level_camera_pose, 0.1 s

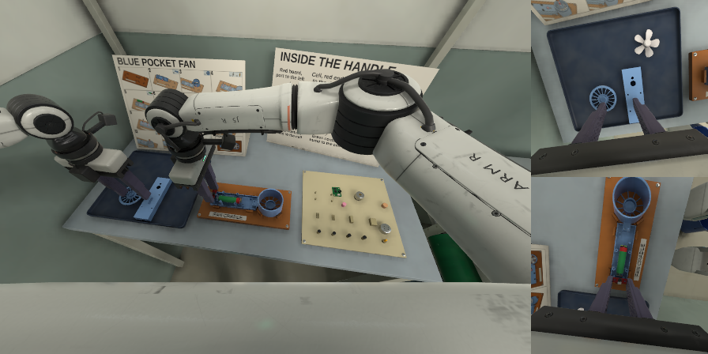R -155 441 255, 0 100 -1, -13 -1 -99, 32. L -383 448 258, 0 100 0, 99 0 -15, 62. Base. Head 0 55. Camera 493, 0 82 57, 100 0 0
R461610314500600499487499401032 L404612314500600500599500485062 B500500500 E500500

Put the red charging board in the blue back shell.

R460611314500600500487500401027
